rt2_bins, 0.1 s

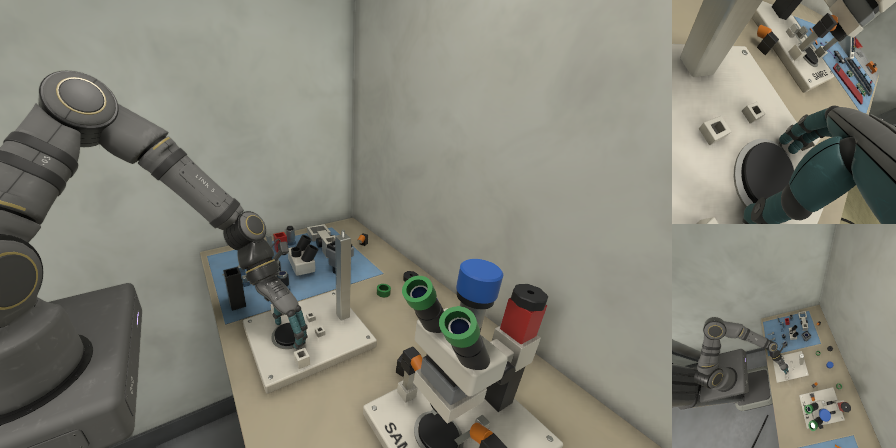R 433 13 817, 0 -1 -100, 26 -96 1, 65, tips 12 0 105, 18 78 105, 3 78 105. Base. Camera 304 -458 1284, 40 80 -44, 89 -45 -1

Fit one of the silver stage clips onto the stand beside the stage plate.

0 128 128 131 128 128 128 29 128 127 128 128 130 128 128 129 128 128 128 128
